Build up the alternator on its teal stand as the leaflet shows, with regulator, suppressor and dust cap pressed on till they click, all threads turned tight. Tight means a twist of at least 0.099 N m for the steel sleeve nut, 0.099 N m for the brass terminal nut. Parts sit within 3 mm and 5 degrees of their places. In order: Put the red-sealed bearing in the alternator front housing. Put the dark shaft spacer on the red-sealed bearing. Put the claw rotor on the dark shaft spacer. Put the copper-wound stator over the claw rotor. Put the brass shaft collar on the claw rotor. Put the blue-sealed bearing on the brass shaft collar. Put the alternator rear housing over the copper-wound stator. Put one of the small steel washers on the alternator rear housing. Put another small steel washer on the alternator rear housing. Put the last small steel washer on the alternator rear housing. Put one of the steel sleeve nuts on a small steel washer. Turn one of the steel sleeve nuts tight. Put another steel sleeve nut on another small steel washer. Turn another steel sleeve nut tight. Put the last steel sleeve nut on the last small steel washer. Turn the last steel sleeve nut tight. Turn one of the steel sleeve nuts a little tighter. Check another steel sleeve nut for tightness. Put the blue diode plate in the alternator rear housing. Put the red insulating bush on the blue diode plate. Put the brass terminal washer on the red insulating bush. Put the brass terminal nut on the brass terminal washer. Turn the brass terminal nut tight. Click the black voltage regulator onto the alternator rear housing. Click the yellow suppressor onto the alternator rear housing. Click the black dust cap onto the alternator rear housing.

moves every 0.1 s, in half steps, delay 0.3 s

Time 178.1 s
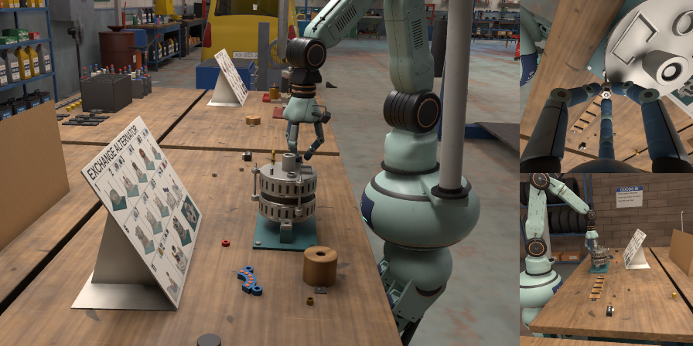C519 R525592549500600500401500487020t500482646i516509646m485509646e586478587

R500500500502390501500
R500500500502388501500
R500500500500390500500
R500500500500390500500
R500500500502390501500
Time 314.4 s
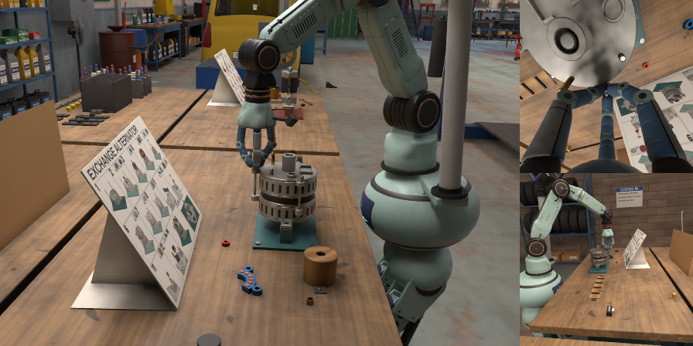C519 R497593532500600500413500450007t500489646i511504646m492507646e564489573

hold
R501496498500502500500
R501496498500516500500
R501496498500530500500i465487472m527478473
R501496498500536500500
R501496498500534500500
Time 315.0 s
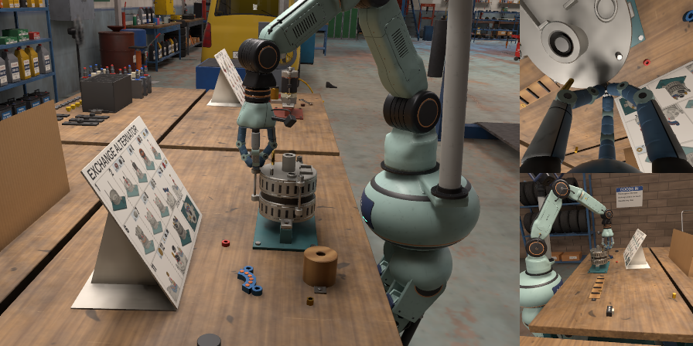C519 R497593532500600500411500455007t500489646i512503646m493507646e563489573

R501496498499522502500
Rt501525483i464490472m525475473
hold
hold
Rt501525483i463491472m524474473
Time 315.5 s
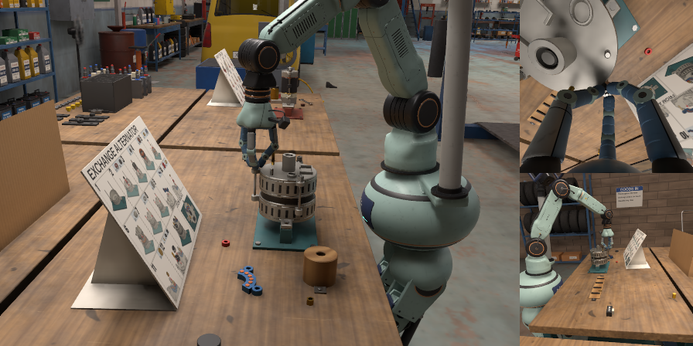C519 R497593532500600500402500479007t500489646i513502646m494508645e564489573

R500496496500510500500
R500496496498524499500t501525483i462491472m524474473
R499496497498534499500t501525483m524473473
R499496497500538500500t501525483i462492472
R499496497500530500500t502525483
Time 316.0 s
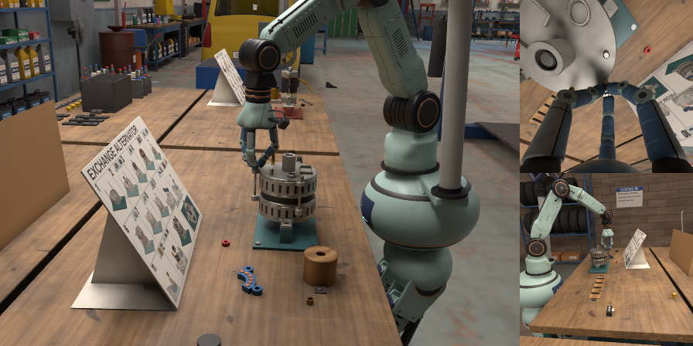C519 R497593532500600500402500483007t500489646i512502646m493508645e564489573

R499496497500516500500t502525483m523472473
Rt502525483i461493471
Rt502525483
Rt502525483m523472473
Rt501514492i478494487m514485488
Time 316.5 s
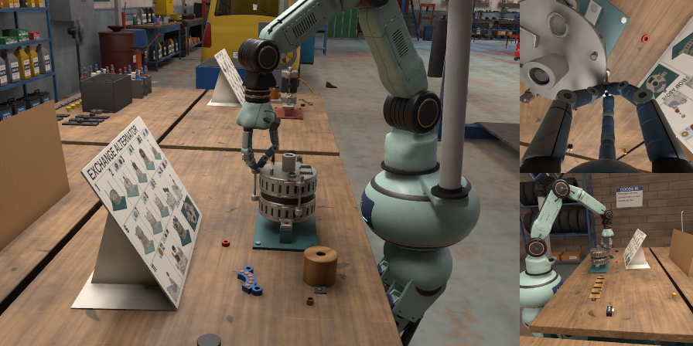C519 R497593532500600500400500507007t500489646i512503646m493508645e563489573

Rt500499500i500499500m501500500
Rt500498500i502501500m498501500
Rt500497500i503503500m497502500
Rt500495500i504505500m493502500
Rt500494500i504505500m491502500
Rt500496500i502504500m494500500
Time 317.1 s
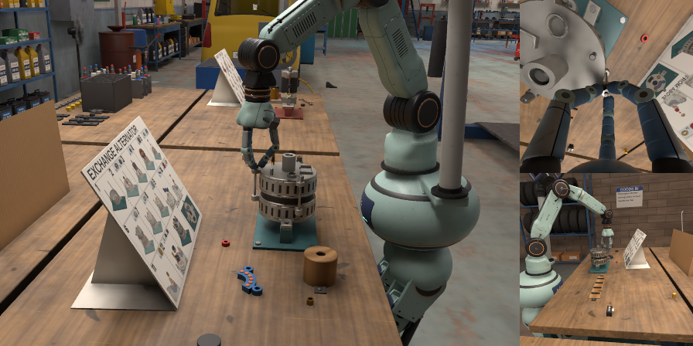C519 R497592532500600500400500508012t500485646i514503646m491509646e563489573

Rt500499500
Ri500502500
hold
hold
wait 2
R500502500
